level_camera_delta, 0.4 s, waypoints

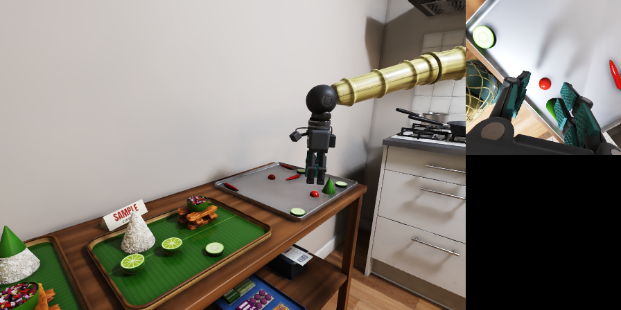R 255 270 761, -1 100 0, 19 1 98, 53. Camera 1195, 0 26 97, 100 0 0

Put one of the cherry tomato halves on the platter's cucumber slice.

R504500504501500499500
